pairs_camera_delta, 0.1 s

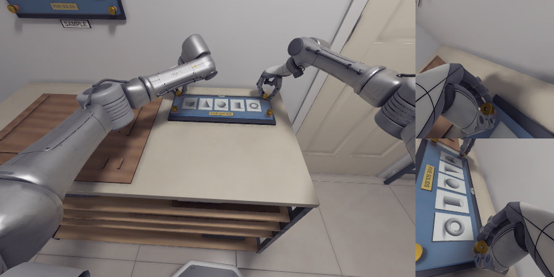R 257 -193 786, 0 66 75, -79 -46 41, 21, tips 15 32 134, 26 68 136, 7 69 135, -10 43 71. L -127 -210 801, 1 66 75, 90 33 -30, 21, tips 16 -32 134, 26 -69 135, 7 -70 135, -11 -44 71. Base. Camera 508, 0 -66 -75

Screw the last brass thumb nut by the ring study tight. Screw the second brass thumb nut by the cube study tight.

R: position x=+0 y=+0 z=+0 rotation rx=-0.1 ry=-1.3 rz=-1.1 grip=-4 thumb thumb_x=+0 thumb_y=+3 thumb_z=+0 index index_x=-1 index_y=-2 index_z=-1 middle middle_x=+0 middle_y=-2 middle_z=-1 ring ring_x=+0 ring_y=+0 ring_z=-1 | L: position x=+1 y=+1 z=-1 rotation rx=-0.6 ry=-1.5 rz=-0.9 grip=-4 thumb thumb_x=-1 thumb_y=-1 thumb_z=+0 index index_x=+0 index_y=+2 index_z=+0 middle middle_x=+1 middle_y=+0 middle_z=+0 ring ring_x=+0 ring_y=+0 ring_z=+0 | base forward=+0 left=+0 turn_left=+0.0
